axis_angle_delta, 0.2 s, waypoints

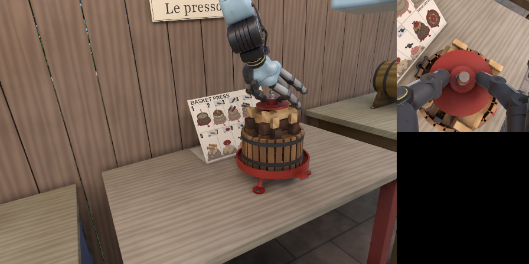R 411 -258 310, -5 -64 -77, -100 2 5, 37, tips 0 -32 176, 30 101 174, 0 28 178, -30 94 176. Camera 120 602 525, 55 -76 -34, -83 -55 -9

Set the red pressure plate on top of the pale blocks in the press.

position: 0.0 0.0 0.0; gripper: 3.7; thumb: 0.0 0.0 0.0; index: 0.0 0.0 0.0; middle: 0.0 0.0 -0.1; ring: 0.0 0.1 0.0
